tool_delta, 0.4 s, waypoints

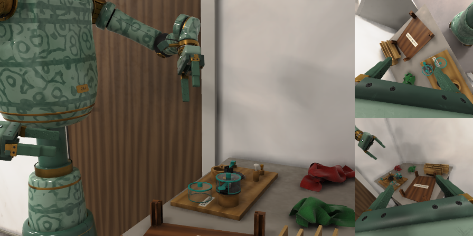R -280 223 828, 95 19 23, 23 4 -97, 110. L 36 158 1147, 3 87 -49, -23 48 84, 110. Base. Camera 544, 0 20 98, 100 2 0

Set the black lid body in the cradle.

R500500500 L403541431462472527500 B500500500
